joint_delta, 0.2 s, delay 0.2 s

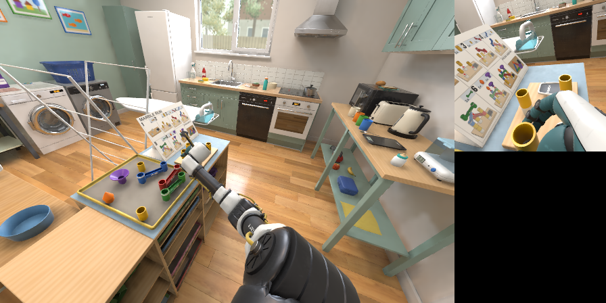R joints 27 37 82 5 -55 97, 619 -550 936, 75 15 -64, 19 -98 0, 30, tips 15 23 124, 24 68 125, 6 68 125, -10 42 56, -22 42 51. Torso joints 301. Base. Head -57 31. Camera 76 -80 1419, 42 -72 -56, -84 -54 6

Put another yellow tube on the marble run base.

R471581423594601480485t501514496i499492498m500493498r500500500l501499501 B500500500
